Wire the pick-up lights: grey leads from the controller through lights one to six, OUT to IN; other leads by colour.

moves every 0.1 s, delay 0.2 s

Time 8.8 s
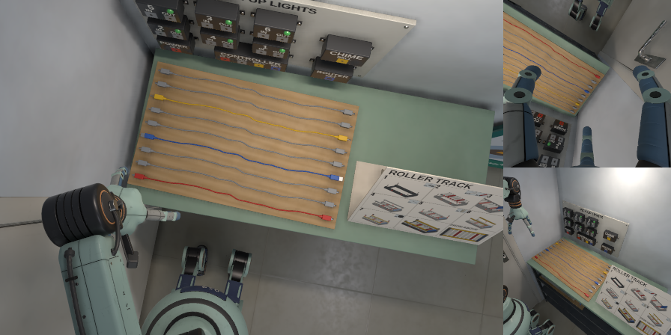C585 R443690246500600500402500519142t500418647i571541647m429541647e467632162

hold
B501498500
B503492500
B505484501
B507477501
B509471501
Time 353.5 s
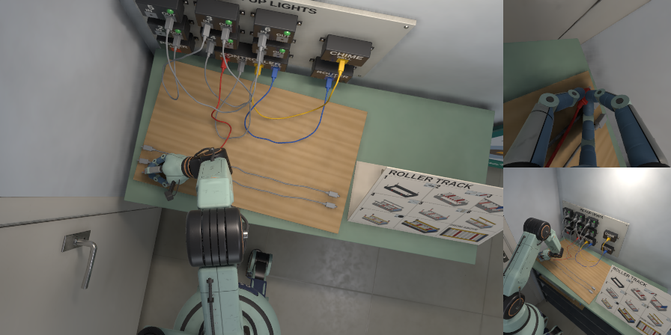C585 R428781270416555495468458585006t500488647i505503644m488509647e486668233

Rm503495498
Rt500503498i502501500m503496498
Rt500503499m503496498
hold
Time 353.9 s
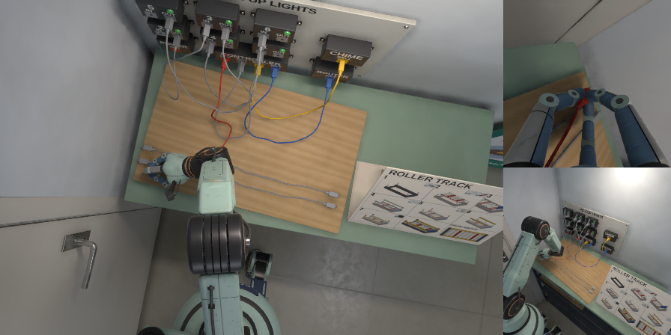C585 R429776270416555495468458585006t500488647i506503645m488510647e486666231

R501499500t500506498i497498499m506494497
R505494502500501501500t500506497m507494496
R510490504499503501500m506494497
R510489505497507501500t500504498i499500500m505494497
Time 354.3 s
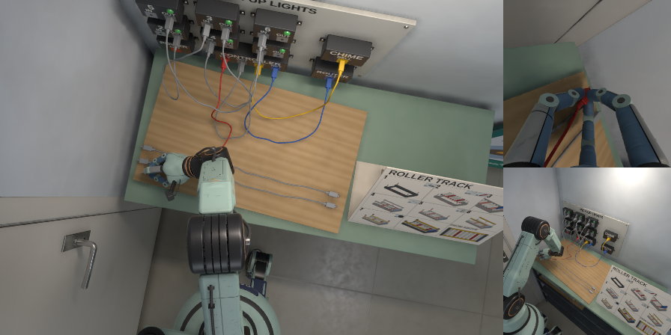C585 R429776270416555495468458585007t500487647i507504645m488510647e487665231

R506490505495512501500i500501500
R505490506494515502500i501501501m504495498
R505489508494516503500t500503499m503495498
R504488509494517503500i501501500
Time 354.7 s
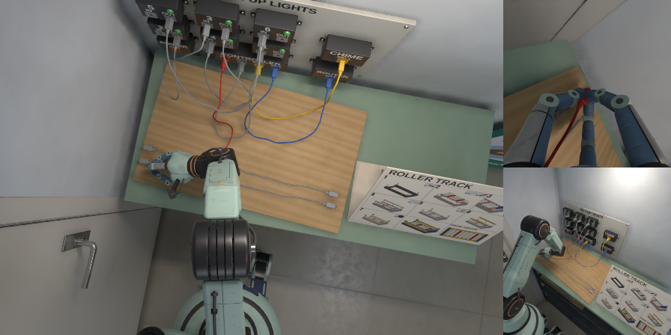C585 R432772272415553500475460588006t500488647i505503645m488510647e489662228

R503488510494518503500
R502489509494518504500t500503499i501501500m503496498
R502489509495517505500
R502490509495517505500i501500501
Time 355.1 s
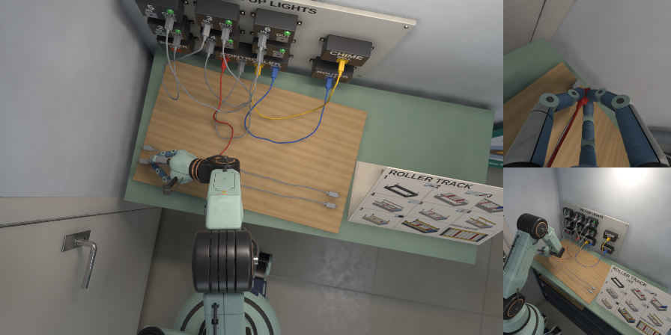C585 R434767277416551519503470595007t500487647i506504645m488509647e490658224

R502490509495517504500
R501491509495517505500m502497499
R500492510495517505500
R499493510496518505500
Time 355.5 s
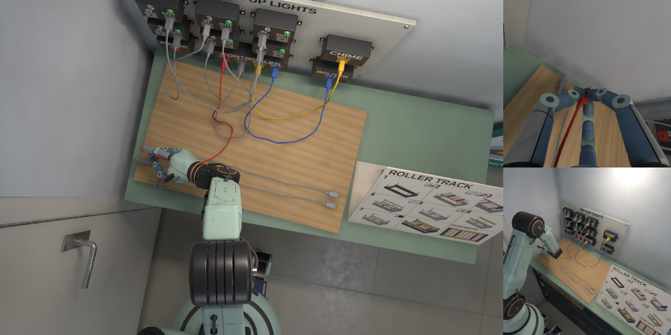C585 R435762281420548536530479593008t500487648i507504646m488509647e489654220

R498494510496518506500
R498494510496517506500t500502499
R497495510497517506500
R496496510497518506500
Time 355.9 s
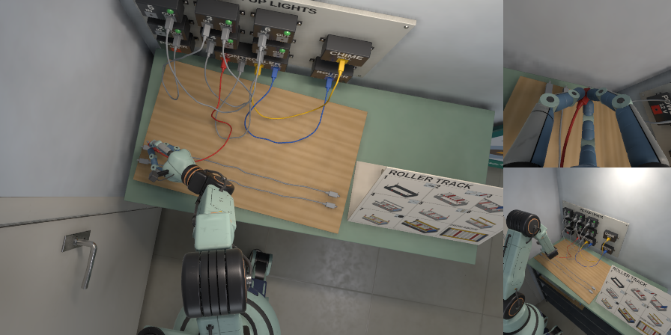C585 R435759286427545551552487585008t500487648i508504646m488510648e486652217

R495497511497518506500
R495498511498517507500
R494499511498518507500
R493500511498518507500
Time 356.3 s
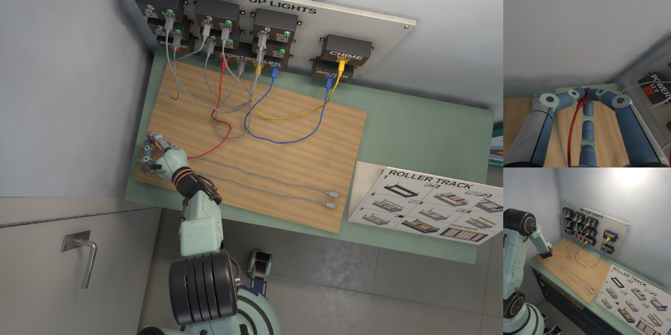C585 R434757291439542567573497569009t500487648i508504646m488510648e482651215

R492500511499517507500
R493500512499518507500
R493501512499518507500
R493502512500518507500
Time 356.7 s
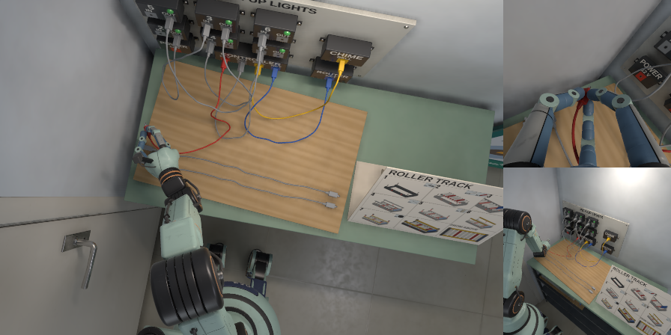C585 R431757297456538581589508545009t500487648i508504646m488510648e475652216

R493501513501518507500
R494502513500518507500
R495502514500517506500
R495501521501514505500
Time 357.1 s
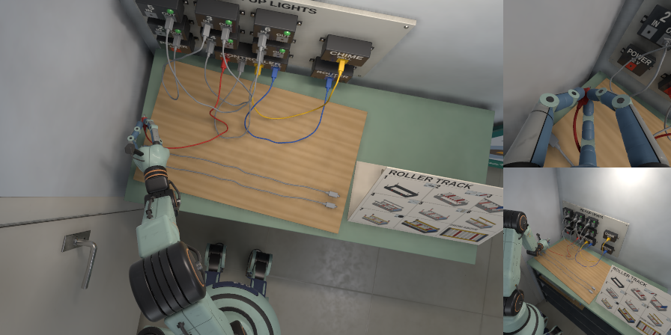C585 R429757303475535590596518520009t500487647i508504646m488510648e466656217

R497502530501510504500
R503503541501505502500
R508503548
R509502545500500500500
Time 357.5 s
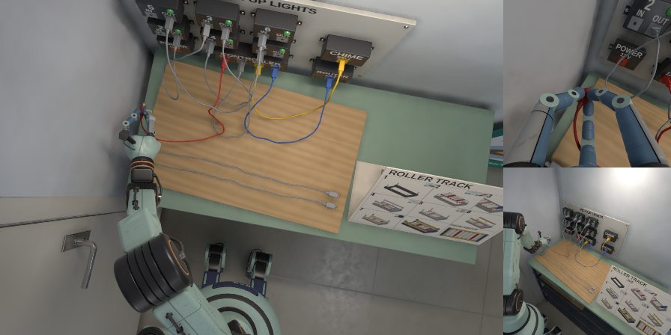C585 R427758312492533594597526500009t500487647i508504646m488510648e460661221

R508502538
R508501535
R508501534
R508502531
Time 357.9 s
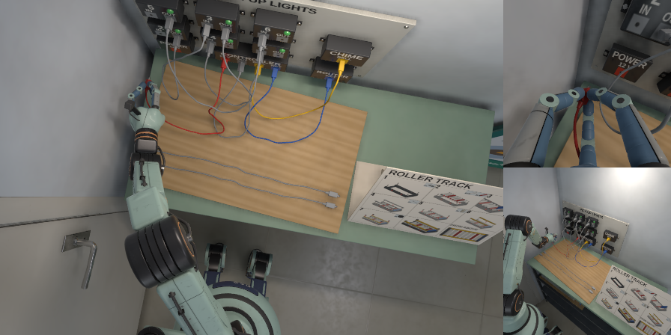C585 R431759331493533594596527498009t500487647i508504646m488510648e462668228

R510502527
R515501519
R521500511
R522500504
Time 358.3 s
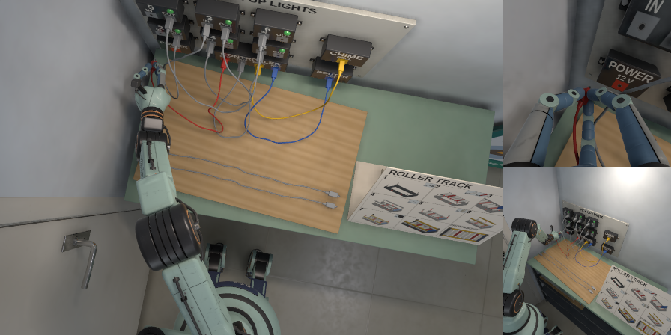C585 R434760344493533594596526498009t500487647i508504646m488510648e464674234

R520500500
R517500498
R516500499
R513500499
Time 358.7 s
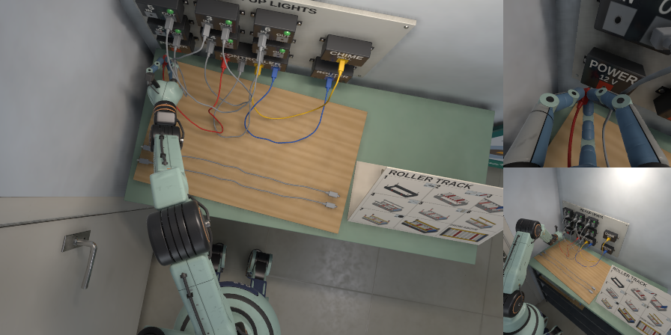C585 R443760348493533594596526498008t500487647i508504646m488510648e469674235

R510500499
R505500500
R501500500
R500500500
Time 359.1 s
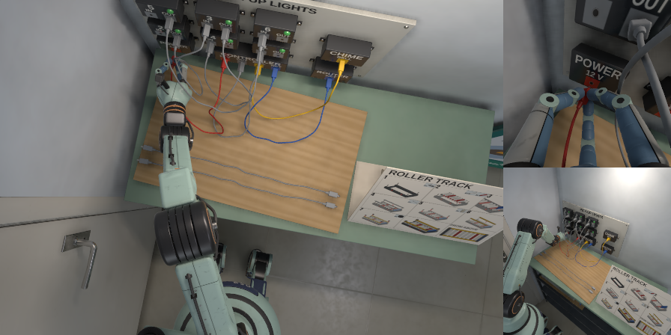C585 R449760347493533594596527498008t500487647i508504646m488510648e472673235

hold
hold
R500498501498499501500
R500497502497497501500
R500497504497497501500
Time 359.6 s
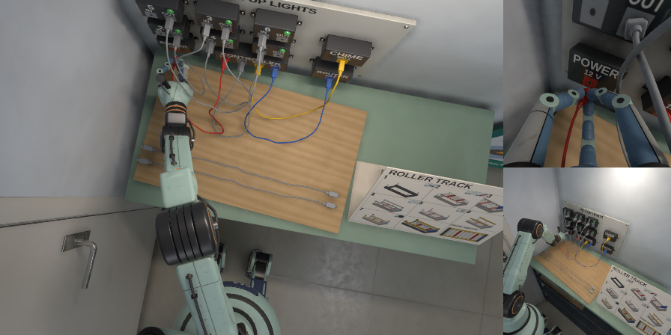C585 R449760348493533594596526498008t500487647i508504646m488510648e472673235

R501498504497497500500
R501499504
R501500503
R500500503
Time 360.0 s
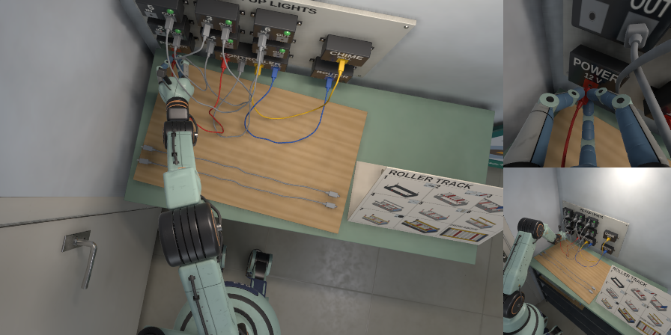C585 R449759349488537592596527501008t500487647i508504646m488510648e474672234

R500500503
hold
hold
R500500502500499500500
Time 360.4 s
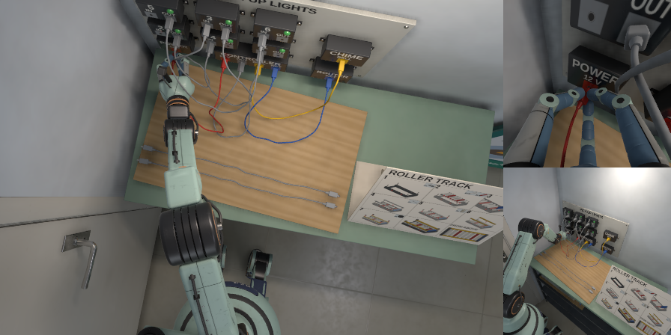C585 R450759350488537592596527501008t500487647i508504646m488509648e474672235

R500500502500498500500
R501500503
R501500503
R500501503
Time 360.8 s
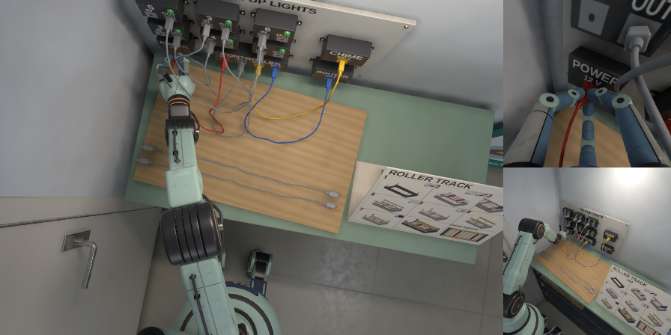C585 R449759350486537592596527503008t500487647i508504646m487509648e474672235

R500501503
hold
hold
hold
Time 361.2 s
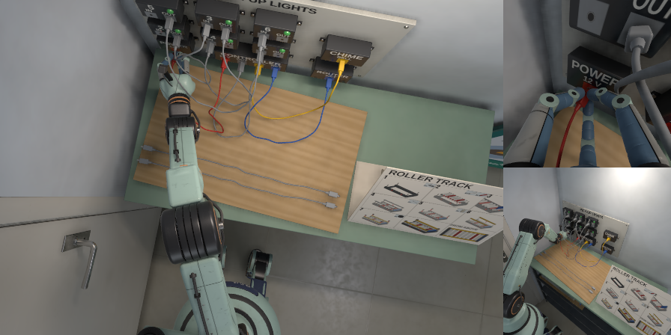C585 R450760351486538592596527503008t500487647i508504646m487509648e475673235

R500499500
R500499499499499500500
R500499499498497501500
R501499499498496501500
R501500500498497500500
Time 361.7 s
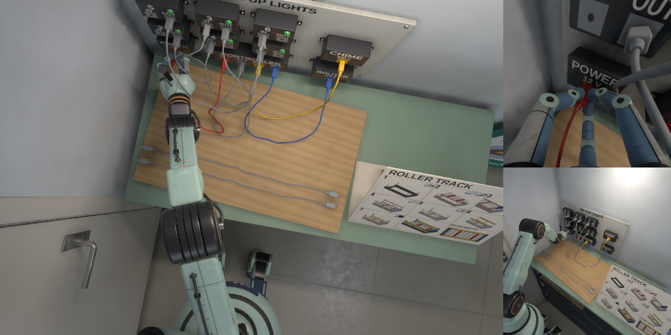C585 R449759351486538591596527504008t500487647i508504646m487509648e475673235

hold
hold
hold
hold
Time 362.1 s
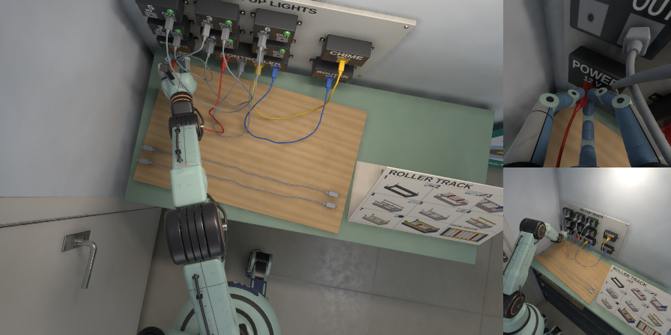C585 R450759351482540590596528507008t500487647i508504646m488509648e476672235

hold
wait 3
R501501501
R501501502
R500500502
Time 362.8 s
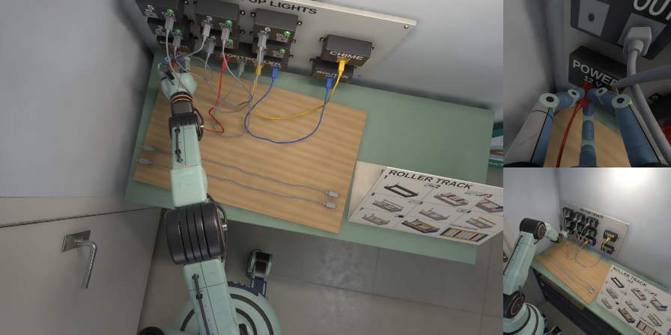C585 R450759351482540590596528507008t500487647i508504646m488509648e476672235

R500500503
hold
hold
hold
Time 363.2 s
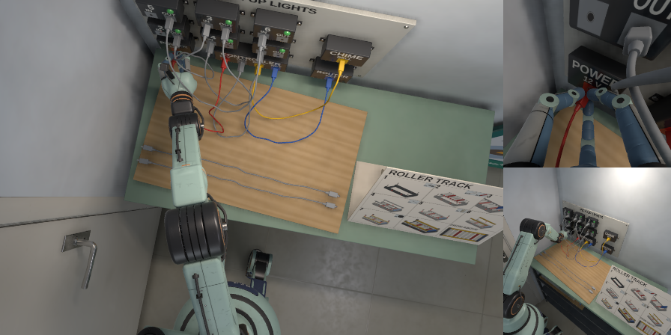C585 R450759352482540590596528507008t500487647i508504646m487509648e476673235

hold
hold
hold
R500500500
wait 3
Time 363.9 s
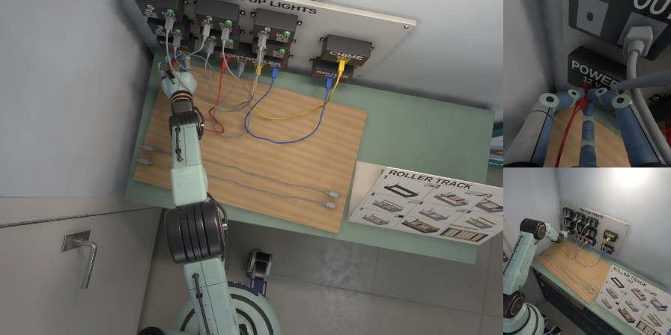C585 R450760352482540590596528507008t500487647i508504646m487509648e476673235

R501501501
R501501502
hold
hold
hold
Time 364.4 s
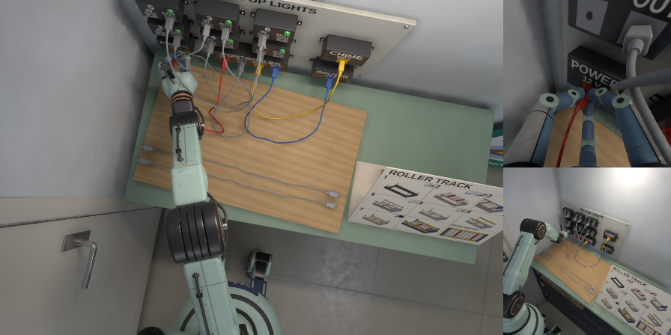C585 R450760352482540590596528507008t500487647i508504646m487509648e476673235

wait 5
R500500500
R500500499
hold
hold
hold
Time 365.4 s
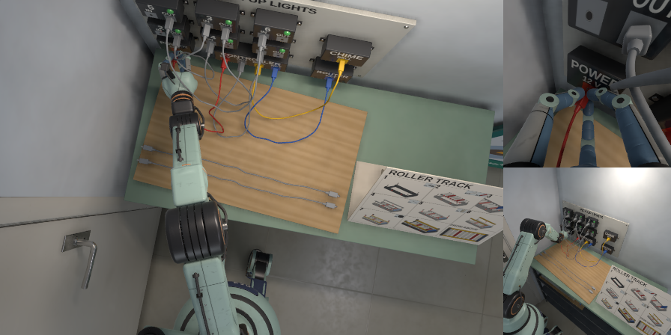C585 R450760352482540590596528507008t500487647i508504646m487509648e476673235

R500501499
R499500498
R499500499
R500500501
R501500502
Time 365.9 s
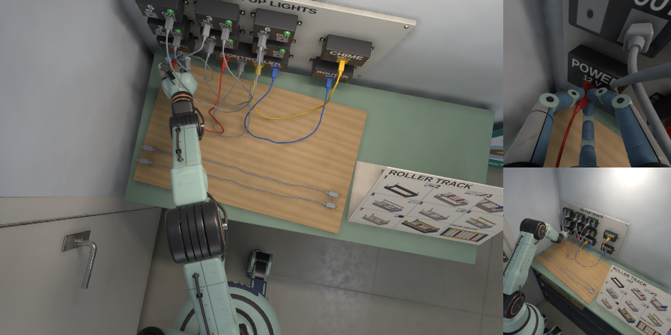C585 R450760351482540590596528507008t500487647i508504646m488509648e476672235

R501500502
hold
R500500502
hold
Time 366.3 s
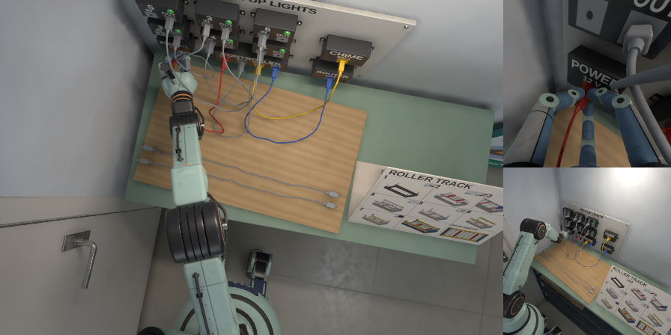C585 R450760352482540590596528507008t500487647i508504646m487509648e476673235

hold
hold
hold
R500500500
R501500500
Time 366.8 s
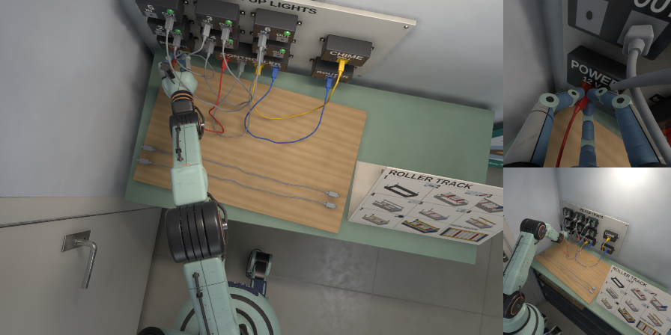C585 R450760352482540590596528507008t500487647i508504646m487509648e476673235

hold
hold
hold
R500500501
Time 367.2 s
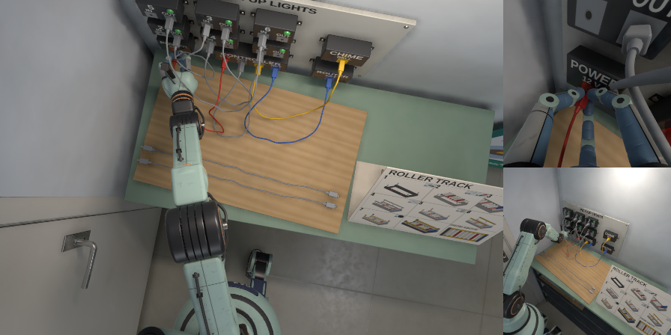C585 R450760352482540590596528507008t500487647i508504646m487509648e476673235

R500500502
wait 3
R500500499
R500499497
hold
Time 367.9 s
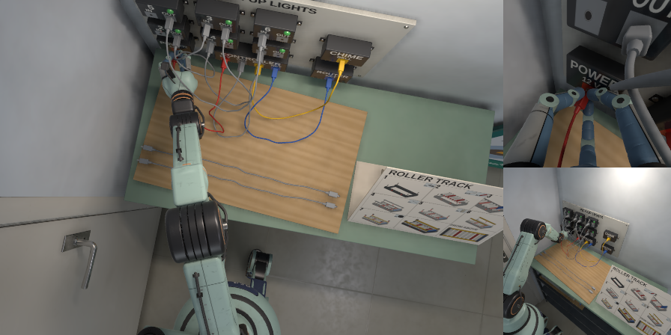C585 R450760352482540590596528507008t500487647i508504646m487509648e476673236

hold
R500500502
hold
R500500502
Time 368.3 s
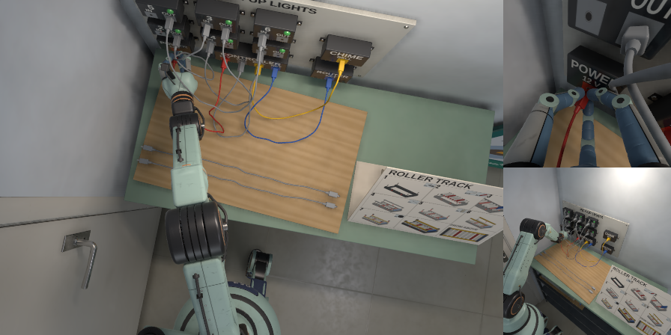C585 R450759351482540590596528507008t500487647i508504646m487509648e476672235

hold
hold
R501500501
hold
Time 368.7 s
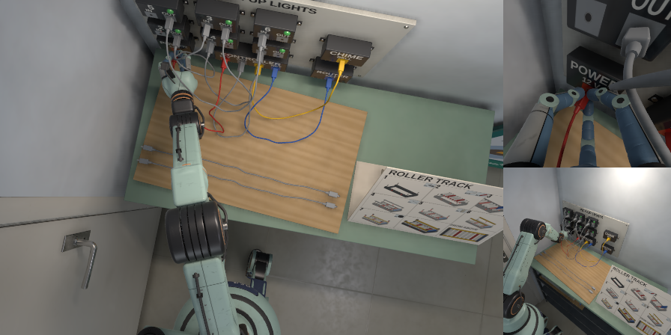C585 R450759352482540590596528507008t500487647i508504646m487509648e476673235

R500500501
hold
hold
R499501496
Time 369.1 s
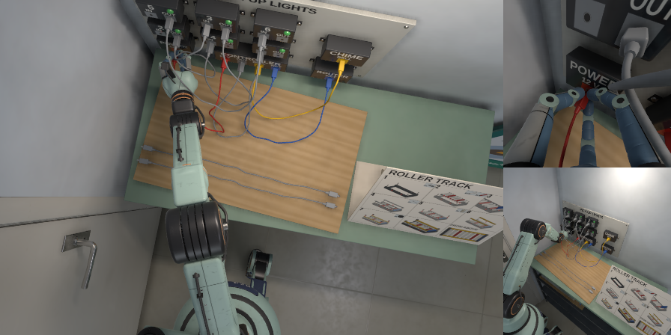C585 R450759352482540590596528507008t500487647i508504646m487509648e477673235

R497501492
R490500491
R483500492
R476500494
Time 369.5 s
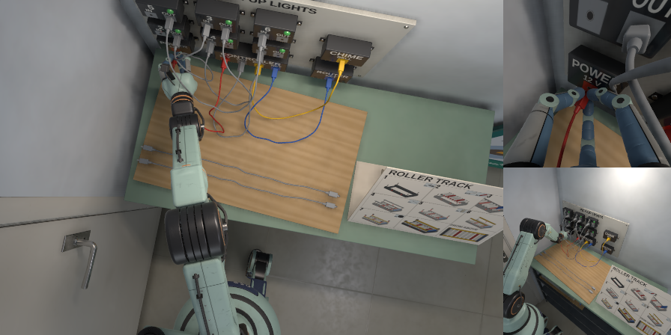C585 R450760350482540590596528507008t500487647i508504646m488509648e476672235

R471499493
R472500483
R476500471
R484501462
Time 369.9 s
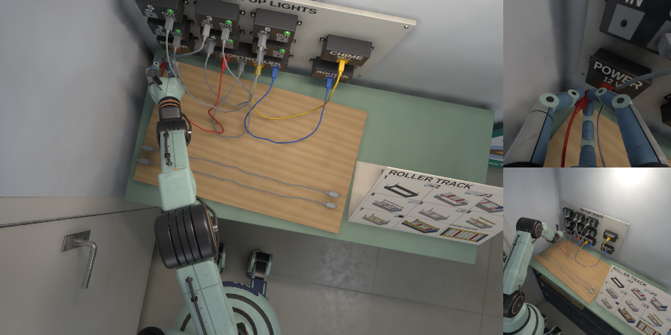C585 R442760348482540590596528507008t500487647i508504646m488509648e471671233

R491503459500500499500
R497505465500498494500
R499507473500495488500
R501509476499493485500
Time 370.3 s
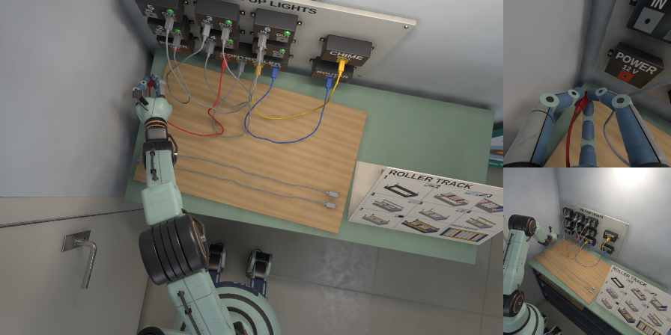C585 R432760332482540590596527507008t500487647i508504646m488510648e467665228

R502509477499493484500
R503510477499493484500
R504513477499493483500
R505514481499494483500
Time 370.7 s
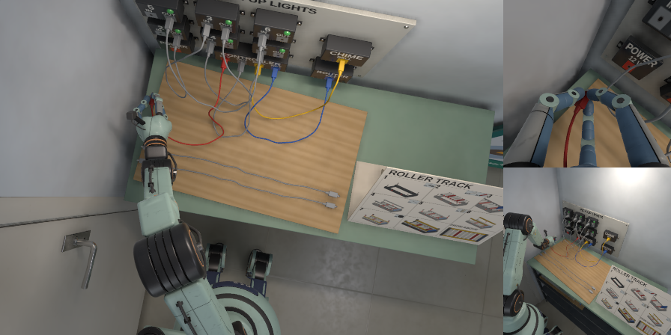C585 R433763320483544588599507515008t500487647i508504646m488510648e467662224

R506514485500494484500
R506514489499493485500
R507514491499493485500
R507514494499495486500
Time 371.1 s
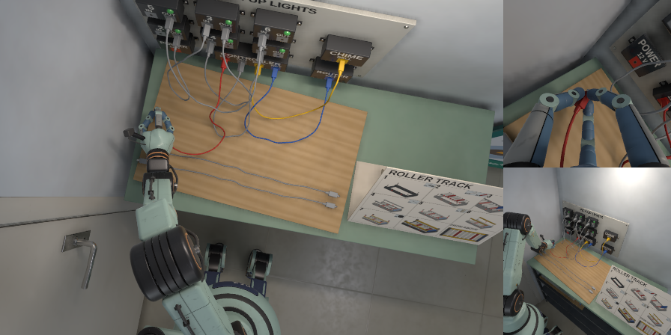C585 R435769312486548586595483525008t500487647i508504646m488510648e466661223

R507516496499496488500
R505518497499497493500
R503518499
R501515500
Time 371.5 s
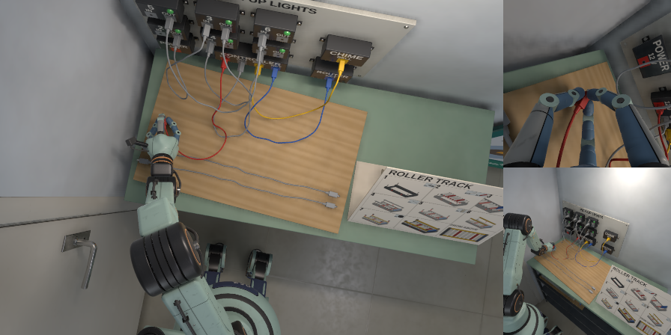C585 R438776309489552585587464533008t500487647i508504646m488510648e465664225

R500511500500500500500
hold
hold
hold
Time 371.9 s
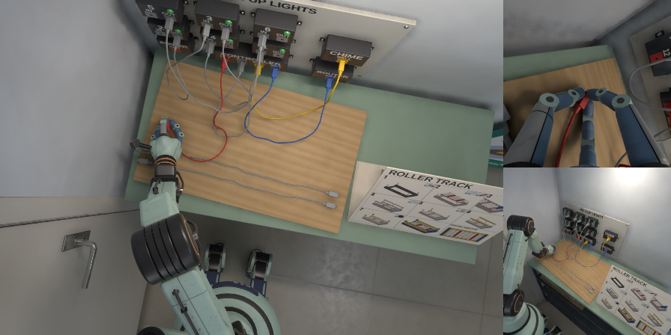C585 R439782308489553584586462535008t500487647i508504646m488510648e464668229

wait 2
Rt500502499m501498499
Rt500499500m501500500
Rt500498500i502501500m498501500
Rt500496500i504502500m496502500
Rt500491499i510506500m491504499
R500501500t500491499m492502499
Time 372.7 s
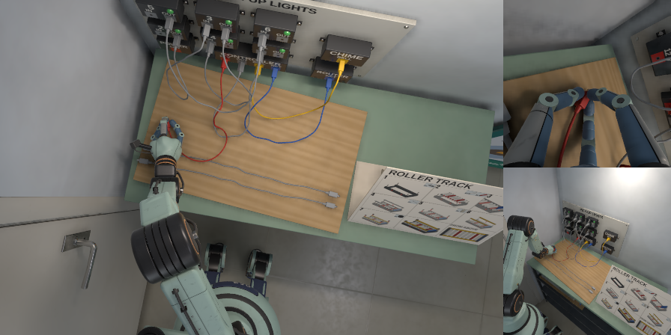C585 R439783308489553584586462535009t500486648i508504646m488510648e464668229

R500501500t500491500m492501500
Rm492500501
Rm491500501
Rt500499500i497499499m499497500
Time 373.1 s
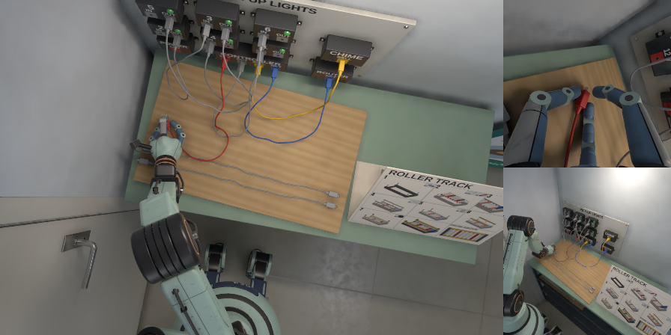C585 R439782308489552584586462534023t500480645i517509646m485512645e464668229

Rt500506498i490494496m507494497
Rt500513495i483490491m514489493
Rt500515494i482489489m517488490
Rt500495503i509505504m492503504
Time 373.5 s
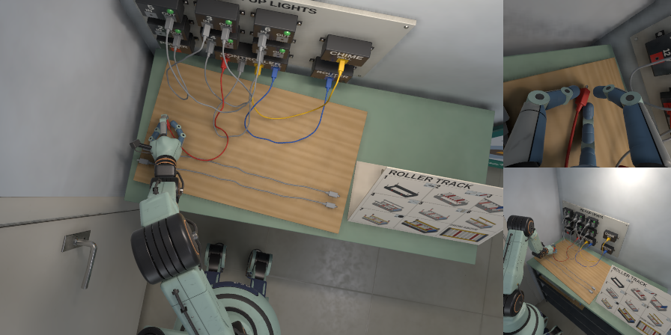C585 R439782308489553584586462535021t500479645i515509645m485511645e464668229

Rt500493504i514508507m489504505
Rt500492504i517510508m487504505
Ri507504503m488504504
Rt500494502i501501500m489503503
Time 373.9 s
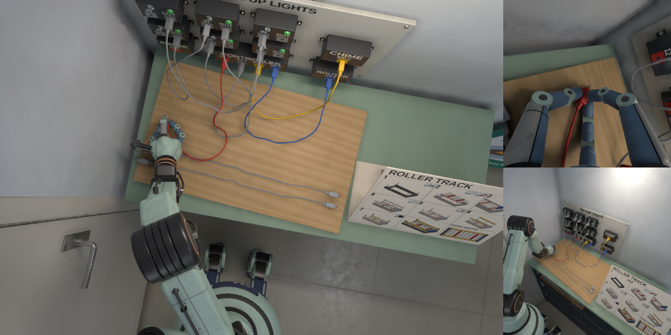C585 R439783308489553584586462535011t500483645i508505642m489508644e464668229

Rm489503503
hold
Rt500495501m489502502
hold
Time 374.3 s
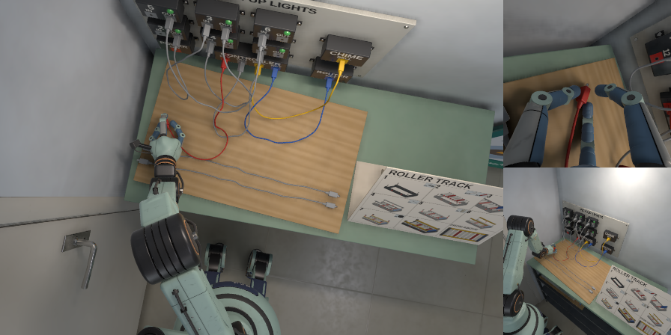C585 R439782308489552584586462534025t500480647i519511647m484511646e464668229

Rm489502502
hold
Rm489501503
hold
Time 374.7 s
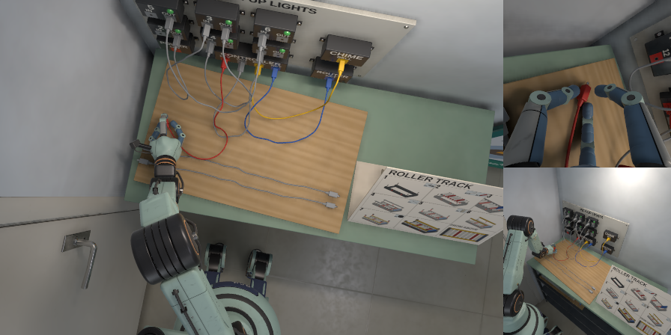C585 R439782308489552585586462534026t500478647i519511647m483511646e464668229

Rm489501503
Rt500497501
Rm489500503
Rt500498501m488500503
